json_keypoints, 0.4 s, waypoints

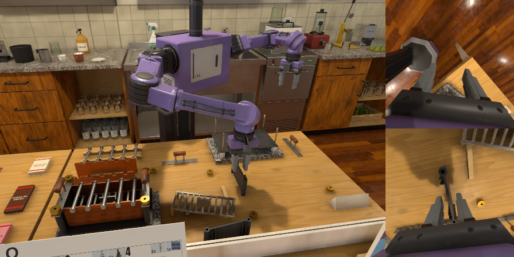R 534 -217 78, -1 -1 -100, -54 -84 1, 30. L 370 331 213, 0 1 -100, 100 6 0, 60. Base. Camera 959 -808 636, -66 57 -49, 66 76 0
{"right": {"points": [534.4, -216.5, 197.5, 547.1, -196.0, 77.3, 519.9, -238.3, 77.7]}, "left": {"points": [370.5, 329.9, 333.0, 410.6, 333.2, 213.0, 330.4, 328.2, 213.0]}, "base": [0.0, 0.0, 0.000]}

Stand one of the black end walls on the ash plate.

{"right": {"points": [534.2, -216.3, 179.5, 547.2, -196.0, 59.3, 519.8, -238.3, 59.7]}, "left": {"points": [369.8, 330.0, 332.3, 409.8, 333.2, 212.3, 329.7, 328.2, 212.3]}, "base": [-0.7, 0.0, 0.000]}
